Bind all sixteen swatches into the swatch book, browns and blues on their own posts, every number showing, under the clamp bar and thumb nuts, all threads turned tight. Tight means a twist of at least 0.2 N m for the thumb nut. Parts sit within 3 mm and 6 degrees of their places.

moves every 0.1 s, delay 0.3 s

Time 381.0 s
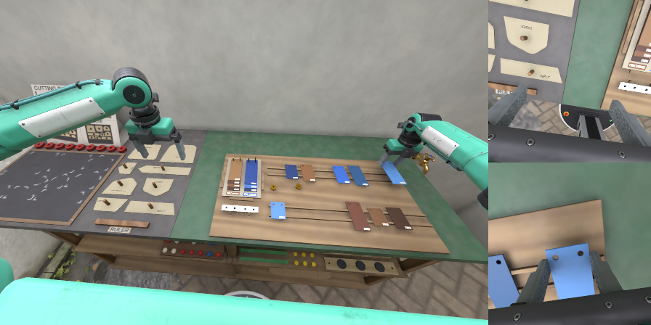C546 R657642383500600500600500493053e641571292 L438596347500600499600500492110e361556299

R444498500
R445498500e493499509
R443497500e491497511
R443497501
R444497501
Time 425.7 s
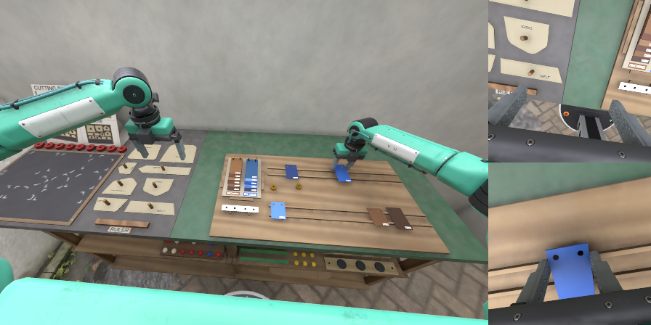C546 R608646383500600500600500493053e638572295 L438596347500600499600500492110e361556298

R449496501
R449497501
R449497501
R449497501
R449497501
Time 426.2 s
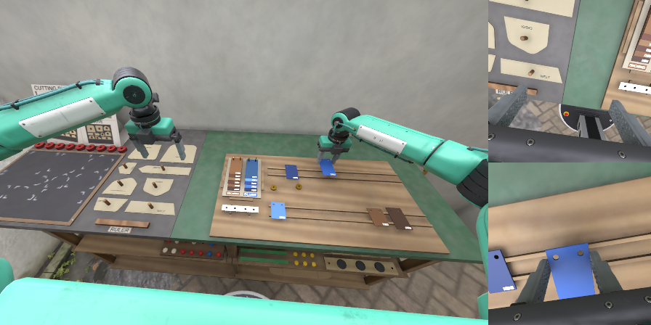C546 R586640384500600500600500493053e630571303 L439596347500600499600500492110e361556298

R449497501
R448497501
R450497501
R449497501
R449497501
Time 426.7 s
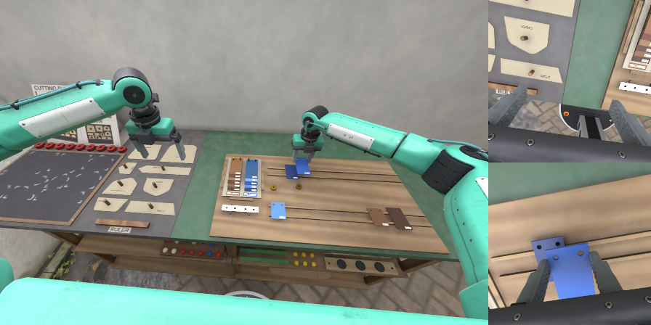C546 R558639384500600500600500493053e616572313 L439596347500600499600500492110e361556298

R450497501
R450497501
R451497501
R455498500
R462500500
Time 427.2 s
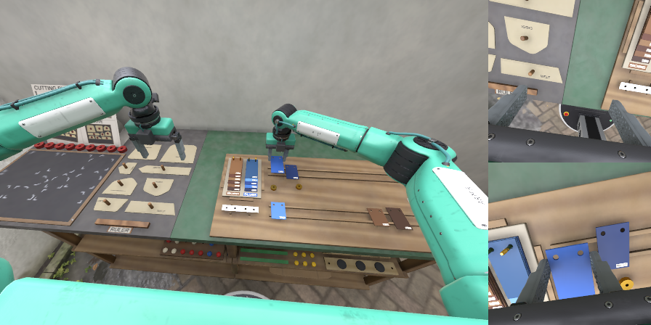C546 R532638385500600500600500493053e597573322 L439596347500600499600500492110e361556298

R474503500
R486505500
R495503499
hold
hold
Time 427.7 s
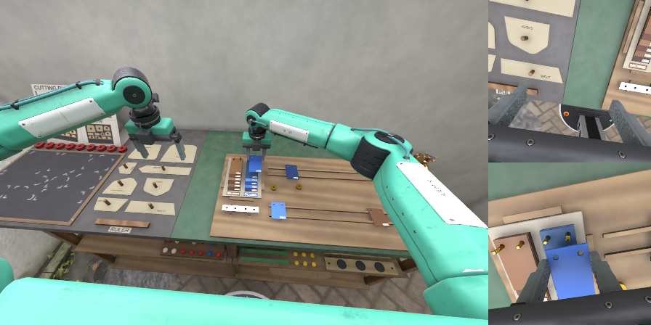C546 R512639386500600500600500493053e583574325 L439596347500600499600500492110e362556298

hold
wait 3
R502499499
hold
hold
hold
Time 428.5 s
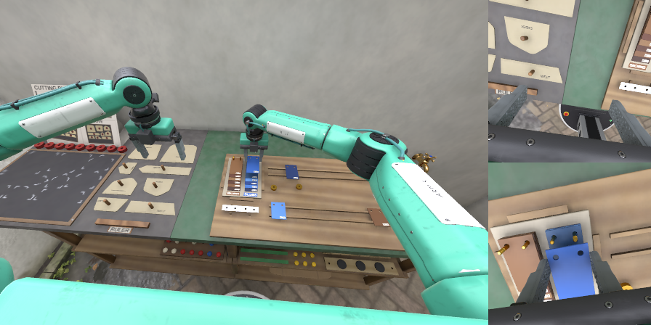C546 R511639386500600500600500493053e583574325 L439596347500600499600500492110e362556298

R500499500
R500499502
R499499504500501500500
R500499504
R500500504
R500500504
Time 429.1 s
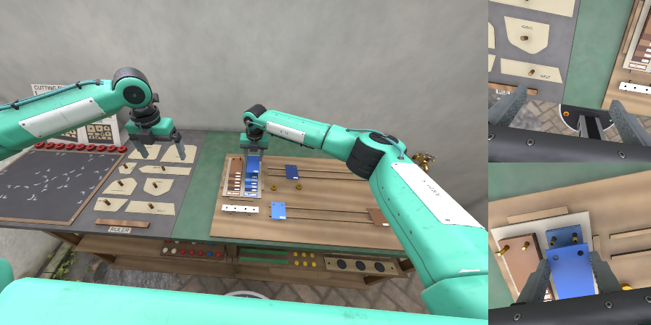C546 R511640387500600500600500493053e581574326 L439596347500600499600500492110e362556298

R500500503
R500501502
R500503500
R501505499
R501505499
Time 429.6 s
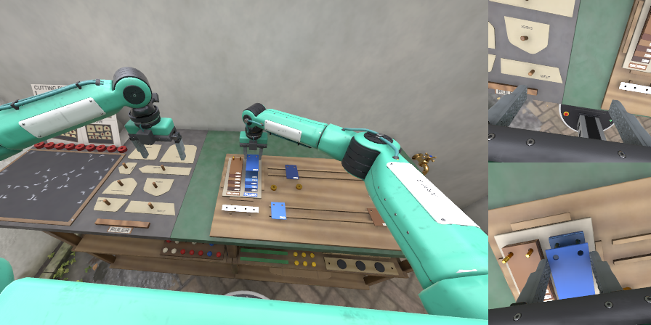C546 R510640389500600500600500492053e579575326 L439596347500600499600500492110e362556298

R501505499
R501505498
R501505498
R501505499
R501505499
